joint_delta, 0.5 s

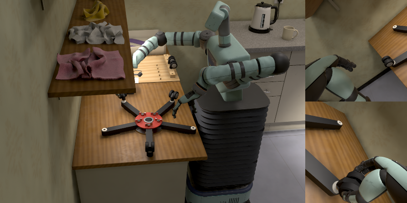R joints 85 46 -79 80 86 -53 44, 627 -91 94, -3 1 -100, 86 50 -3, 37, tips 12 13 104, 21 63 105, 4 64 105. L joints 63 142 -57 125 -82 51 -172, 361 470 311, 0 0 -100, -98 -18 0, 81, tips 13 10 103, 18 -89 104, 3 -90 105. Torso joints 214. Base. Camera 629 1634 1123, -9 -84 -54, -99 11 0

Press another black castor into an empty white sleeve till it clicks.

R482486495485473517507485t504541483i497479494m500480493 L497496503498498501502500t500500500i500500500m500500500 B500500500
